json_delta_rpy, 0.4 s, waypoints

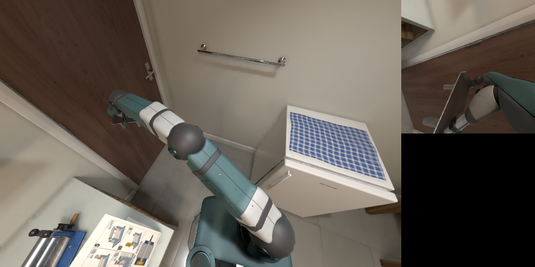R 433 705 273, 48 5 -87, -10 99 0, 67, tips 23 -11 123, 23 106 124, 6 35 76. Base. Camera 12 189 803, 59 13 -80, 21 -98 0

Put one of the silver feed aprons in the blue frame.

{"arm": {"position": {"x": -1.2, "y": 1.0, "z": 0.8}, "rotation": {"roll": 0.0, "pitch": -0.1, "yaw": -0.1}, "grip": 1.00, "thumb": {"thumb_x": -2.4, "thumb_y": -24.9, "thumb_z": -13.6}, "index": {"index_x": 1.0, "index_y": 21.9, "index_z": -11.6}, "middle": {"middle_x": 0.0, "middle_y": 0.0, "middle_z": -0.1}}, "base": {"forward": 70.5, "left": 6.4, "turn_left": 10.7}}
